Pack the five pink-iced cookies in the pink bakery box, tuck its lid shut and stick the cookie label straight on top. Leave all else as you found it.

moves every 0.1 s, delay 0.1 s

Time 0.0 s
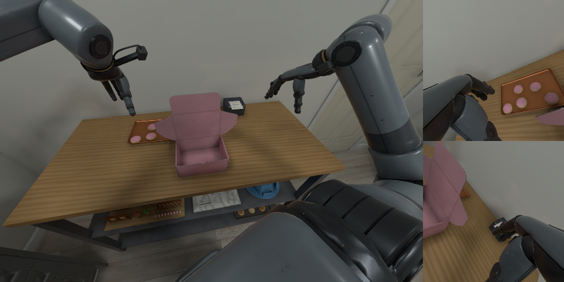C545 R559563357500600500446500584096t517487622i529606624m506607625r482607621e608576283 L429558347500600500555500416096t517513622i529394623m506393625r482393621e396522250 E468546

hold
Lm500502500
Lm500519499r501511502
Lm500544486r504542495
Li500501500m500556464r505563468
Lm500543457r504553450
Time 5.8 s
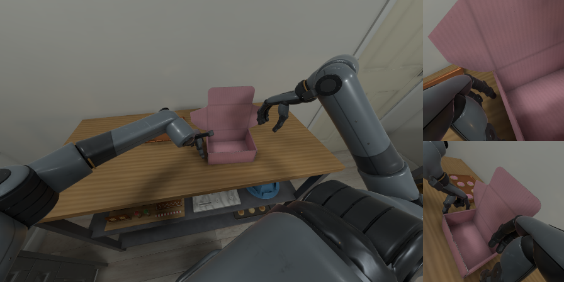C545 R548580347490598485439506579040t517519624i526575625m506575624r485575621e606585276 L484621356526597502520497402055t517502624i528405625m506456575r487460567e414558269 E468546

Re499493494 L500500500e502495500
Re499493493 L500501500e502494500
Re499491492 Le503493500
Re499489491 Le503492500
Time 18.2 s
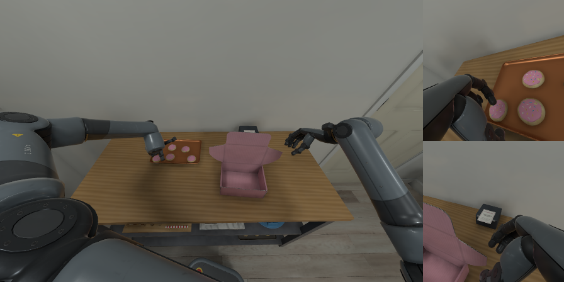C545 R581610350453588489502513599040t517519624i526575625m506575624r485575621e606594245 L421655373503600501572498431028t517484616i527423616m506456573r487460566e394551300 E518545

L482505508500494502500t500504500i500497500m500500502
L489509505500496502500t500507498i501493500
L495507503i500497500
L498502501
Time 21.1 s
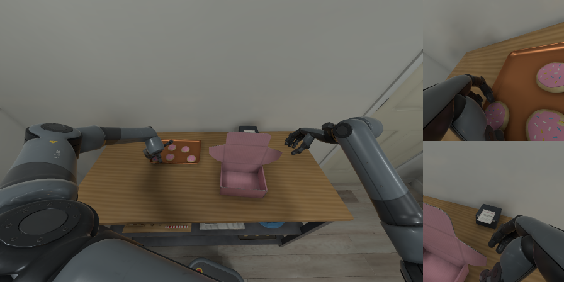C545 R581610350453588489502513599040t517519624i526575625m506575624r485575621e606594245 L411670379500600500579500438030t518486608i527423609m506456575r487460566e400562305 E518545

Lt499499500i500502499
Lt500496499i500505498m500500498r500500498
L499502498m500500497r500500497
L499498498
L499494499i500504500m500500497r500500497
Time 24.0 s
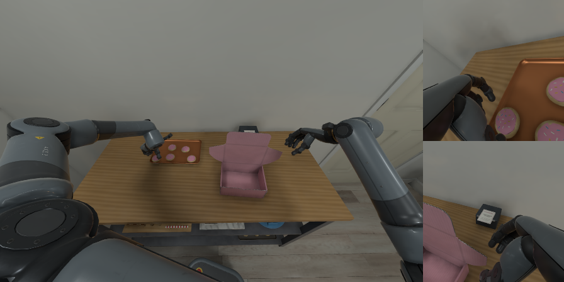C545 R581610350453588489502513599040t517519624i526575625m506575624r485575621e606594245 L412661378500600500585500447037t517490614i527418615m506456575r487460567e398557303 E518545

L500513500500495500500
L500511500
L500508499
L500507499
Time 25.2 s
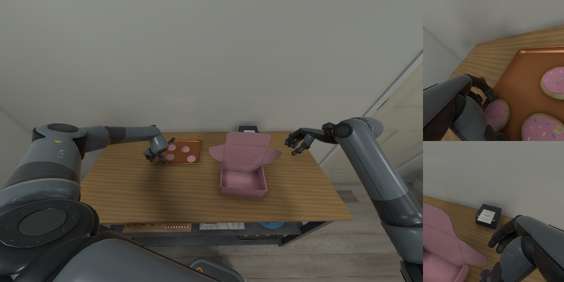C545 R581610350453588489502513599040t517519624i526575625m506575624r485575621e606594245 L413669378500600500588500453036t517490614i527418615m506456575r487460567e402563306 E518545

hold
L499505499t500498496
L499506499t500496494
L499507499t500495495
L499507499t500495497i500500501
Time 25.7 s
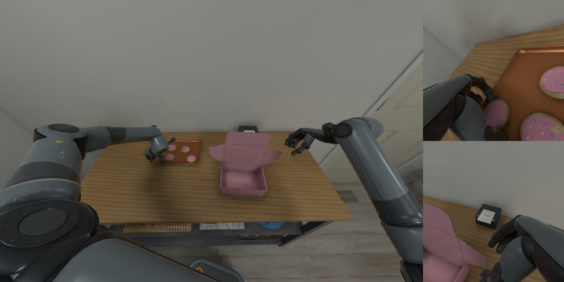C545 R581610350453588489502513599040t517519624i526575625m506575624r485575621e606594245 L413669378499600501588501453033t517487609i527418614m506456575r487460567e402564307 E518545

Lt500495499i500500501
L498507499t500495500
Lt500495500
hold
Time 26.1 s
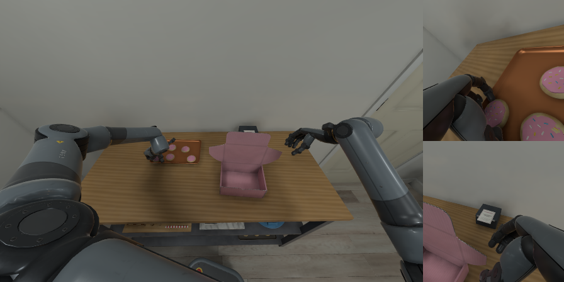C545 R581610350453588490502513599040t517519624i526575625m506575624r485575621e606594245 L413669378499600501588502453027t517481608i527418614m506456575r487460567e403564307 E518545

L499504499
L499500499
L498496499
L499491499
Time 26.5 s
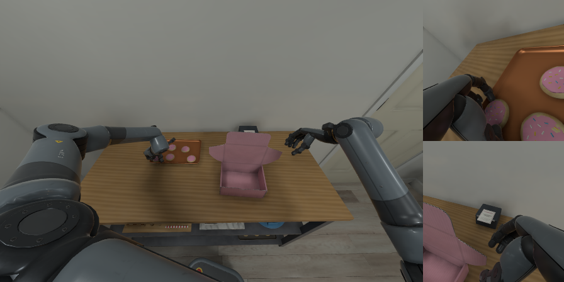C545 R581610350453588489502513599040t517519624i526575625m506575624r485575621e606594245 L413669377499600500588501453025t518478608i527418615m506456575r487460567e403564306 E518545

L500485499t500502500i500502500
L501481500t500500499i500505499m500500498r500500498
L500487500t500499499i499507498m500500497r500500497
Lt500498500i500503494m500500501r500500501
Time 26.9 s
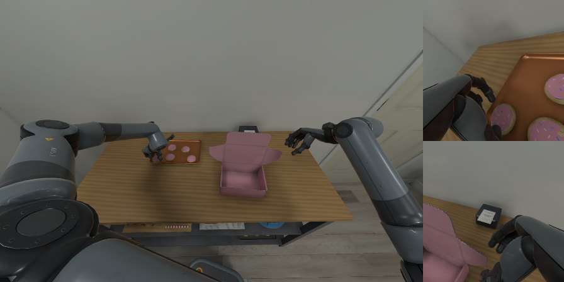C545 R581610350453588489502513599040t517519624i526575625m506575624r485575621e606594245 L413663377500600500588500453024t517479607i527421614m506456574r487460566e400560305 E518545

Lm500500502r500500502
Li500500497m500500502
Li500504499
Lt500499500i500505500
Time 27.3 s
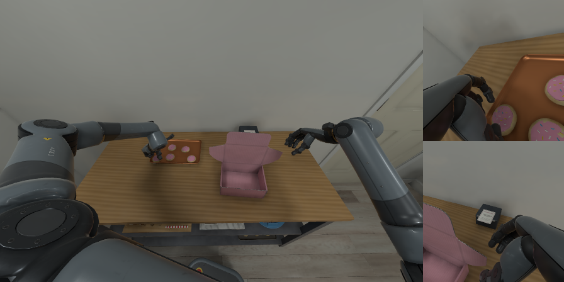C545 R581610350453588489502513599040t517519624i526575625m506575624r485575621e607594245 L413663377500600500588500453021t518477608i527424609m506456575r487460567e400559305 E518545

Lt500498500i500505500
Li500505500
L500498500t500509500i501494500
L500493500t500514506i501488506
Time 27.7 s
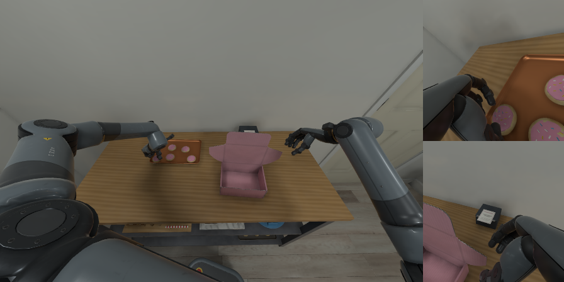C545 R581610350453588489502513599040t517519624i526575625m506575624r485575621e606594245 L413663377500600500588500453016t518476608i526430609m506456575r487460567e400559305 E518545

L500489500
L500487500
L500490500
L500495500
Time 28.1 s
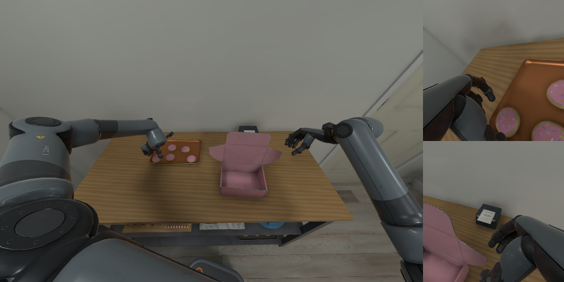C545 R581610350453588489502513599040t517519624i526575625m506575624r485575621e606594245 L413658377500600500588500453036t518489613i527418615m506456575r487460567e399557304 E518545

hold
hold
L511499500500495500500
L524499500500491500500
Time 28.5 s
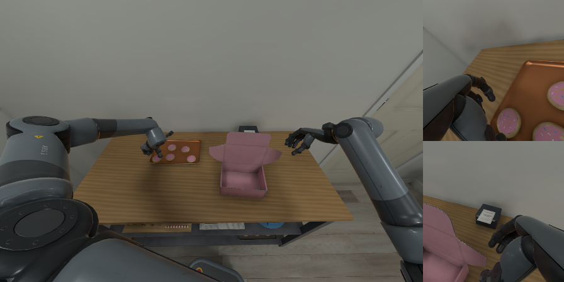C545 R581610350453588489502513599040t517519624i526575625m506575624r485575621e606594245 L414657377500600500589500454036t517490614i527418615m506456575r487460567e399556304 E518545

L532498500500489500500
L535498501500487500500
L540498501500485500500
L544498500500483500500
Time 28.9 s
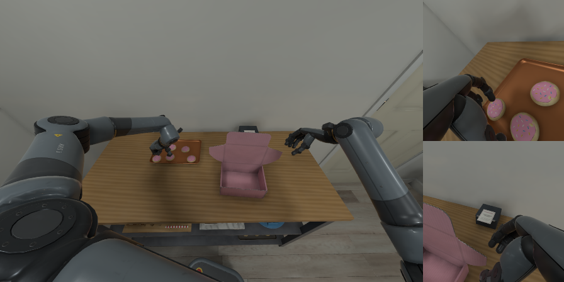C545 R581610350453588489502513599040t517519624i526575625m506575624r485575621e606594245 L428657377500600500596500470036t518490614i527418615m506456575r487460567e405560309 E518545

L547497500500482501500
L548497500500482501500
L548497501500483500500
L544498500500484500500
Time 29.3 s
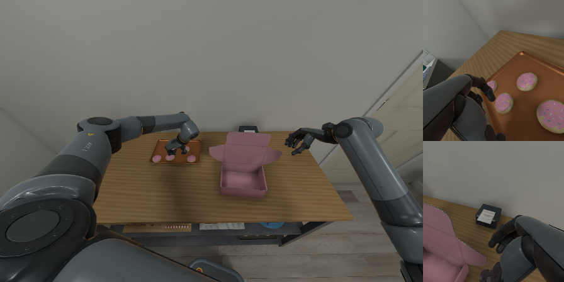C545 R581610350453588489502513599040t517519624i526575625m506575624r485575621e606594245 L448655378500600500600500497036t518490614i527418615m506456575r487460567e421566316 E518545

L538498500500486500500
L530500500500488500500
L521505500500491500500
L514508500501494500500
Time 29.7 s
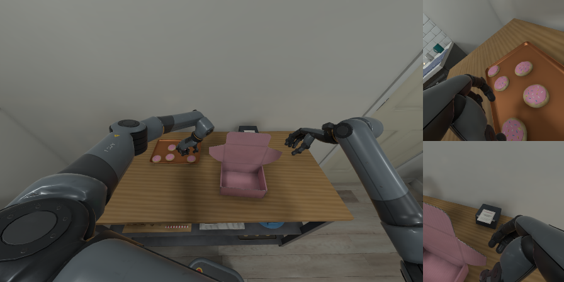C545 R581610350453588489502513599040t517519624i526575625m506575624r485575621e606594245 L463655378500600500599500517036t518490614i527418615m506456575r487460567e437570320 E518545

L506507500
hold
L499500500
hold
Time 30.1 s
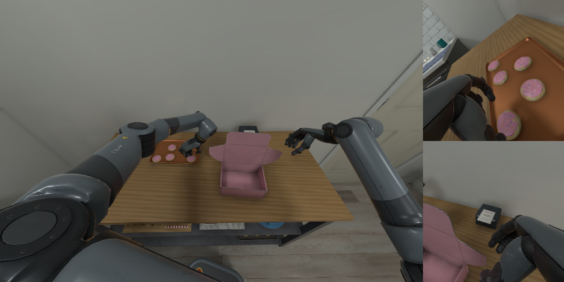C545 R581610350453588489502513599040t517519624i526575625m506575624r485575621e606594245 L466658378500600500598500521036t518490614i527418615m506456575r487460567e443572320 E518545

L500501500
L501511499
L501520498
L501521499
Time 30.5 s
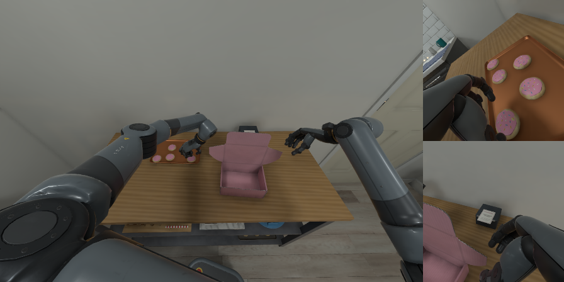C545 R581610350453588489502513599040t517519624i526575625m506575624r485575621e606594245 L466661378500600500598500521036t518490614i527418615m506456575r487460567e443573320 E518545

L500517500
L500513500
L499509499
L495505499
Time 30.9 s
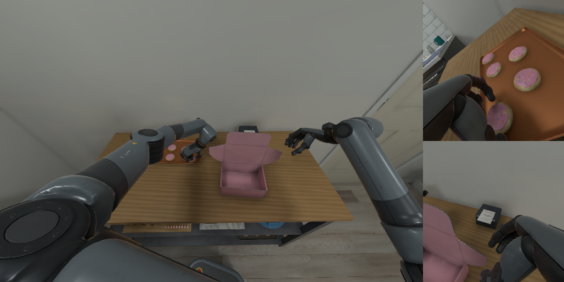C545 R581610350453588489502513599040t517519624i526575625m506575624r485575621e606594245 L466668378500600500598500521036t518490614i527418615m506456575r487460567e448578318 E518545

L490502499
L488500500
L488501500
L492503499
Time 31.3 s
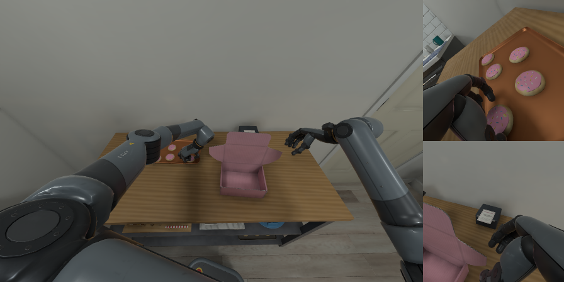C545 R581610350453588489502513599040t517519624i526575625m506575624r485575621e606594245 L462668378500600500598500521036t518490614i527418615m506456575r487460567e446578318 E518545

L496505499
hold
Lt499500500
L499504500
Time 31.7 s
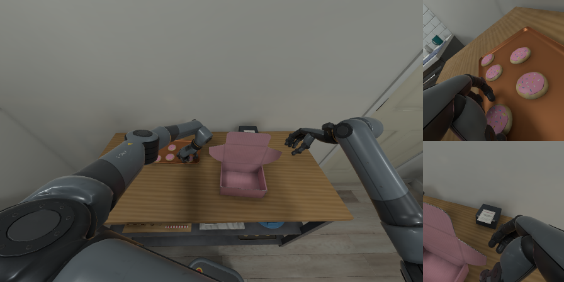C545 R581610350453588489502513599040t517519624i526575625m506575624r485575621e606594245 L460669378500600501598500521037t518490613i527418615m506456575r487460567e444578318 E518545

hold
Li500503496
L499505500i500505494
L499506500i500505495
L499507499i499505498
L499507499i500504500
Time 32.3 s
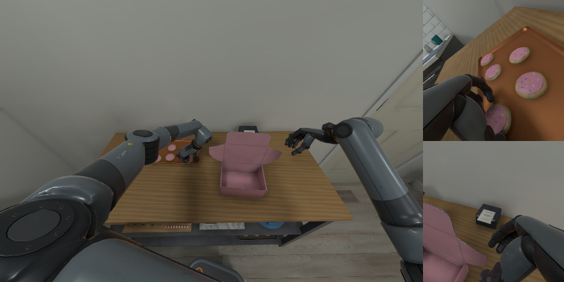C545 R581610350453588489502513599040t517519624i526575625m506575624r485575621e606594245 L461669378501600501598499521034t517490612i527422609m506456575r487460567e444578318 E518545

Lt500500501i499505500
L499507499i499505500
Li499505499
L499506499t501497500i500501500
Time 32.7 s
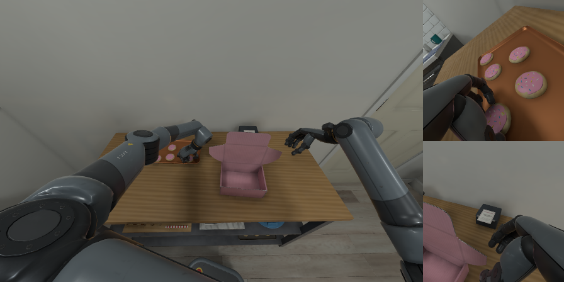C545 R581610350453588490502513599040t517519624i526575625m506575624r485575621e606594245 L461670378501600501598499521031t517490612i526428609m506456575r487460567e444578319 E518545

L499503499t501494500i500502499m500500498r500500498
L499500499t501493499i500503499m500500497r500500497
L498495500t500493499
L499490500m500500497r500500497
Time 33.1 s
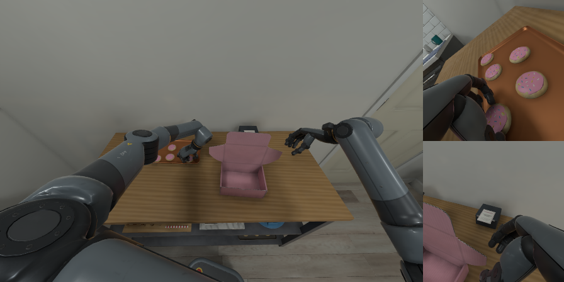C545 R581610350453588489502513599040t517519624i526575625m506575624r485575621e606594245 L460669377500600500598500520029t517488611i526428609m506456573r487460565e444578318 E518545

L500485499i500503499m500500497r500500497
L500482499t500497498i500503499m500500497r500500497
L500488500t500502498i500501501m500500504r500500504
Lt500501497i500504501
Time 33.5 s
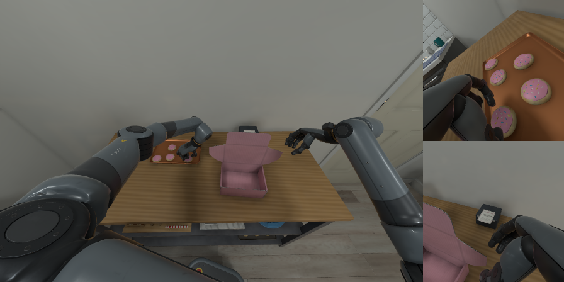C545 R581610350453588489502513599040t517519624i526575625m506575624r485575621e606594245 L460663378500600501598500520021t517482610i526433608m506456570r487460561e440575319 E518545

L501500500t500497498
Lt500494499i500505500
Li500505500
Lt500495500i500505500
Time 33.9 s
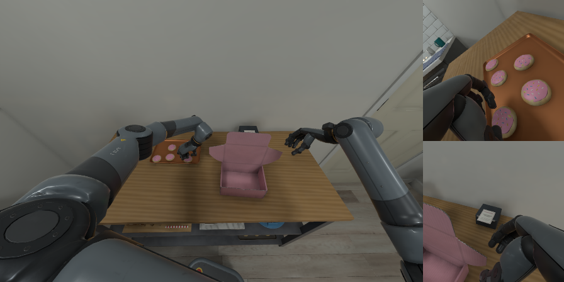C545 R581610350453588489502513599040t517519624i526575625m506575624r485575621e606594245 L460663377500600500598500521016t517479608i525437609m506456575r487460566e440574319 E518545

Lt500496500i500505500
Lt500495500i500505500
Lt500495500i500505500
Lt500495500i500505500
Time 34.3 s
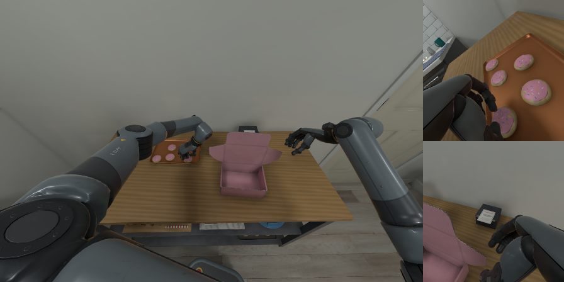C545 R581610350453588489502513599040t517519624i526575625m506575624r485575621e606594245 L461663378500600500598500521008t517474608i525443609m506456575r487460567e440574319 E518545

L500499500t500499500i501492500
L500495500t500506500i502485500
L500490500t500512500i502480500
L499487499t500516503i502481504
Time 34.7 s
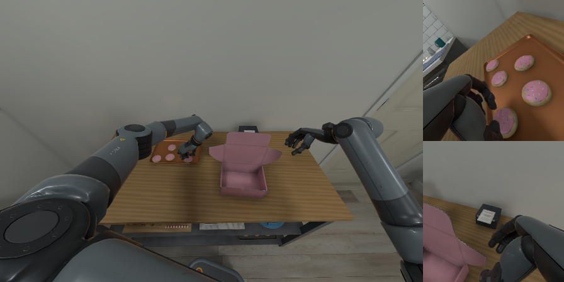C545 R581610350453588489502513599040t517519624i526575625m506575624r485575621e606594245 L461661378500600500598500520012t517474608i526435609m506456575r487460567e440574319 E518545

L499488499t500513506i501486506
L500493500t500509505
hold
L500500500
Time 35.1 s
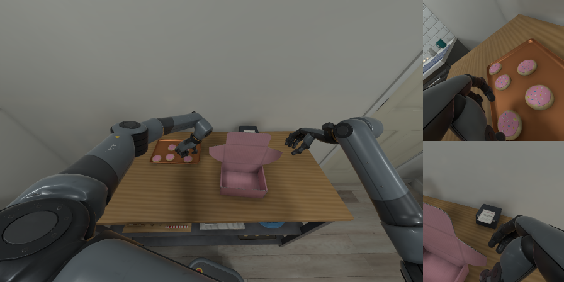C545 R581610350453588489502513599040t517519624i526575625m506575624r485575621e606594245 L460657378500600500598500521035t517489613i527418615m506456575r487460567e437571320 E518545

hold
L499500499500499500500
L499499498500492500500
L499498496500485500500
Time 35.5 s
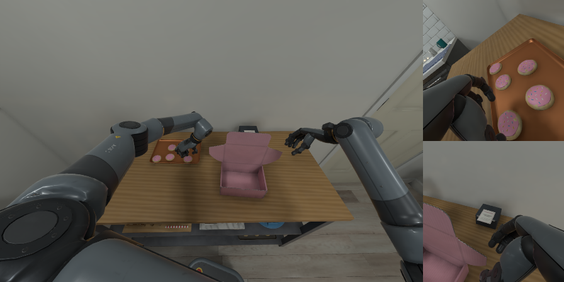C545 R581610350453588489502513599040t517519624i526575625m506575624r485575621e606594245 L460657377500600500597500522037t517490613i527418615m506456575r487460567e437571320 E518545

L499497495500482500500
L499497495500482500500
L499498495499482500500
L499498495500482500500
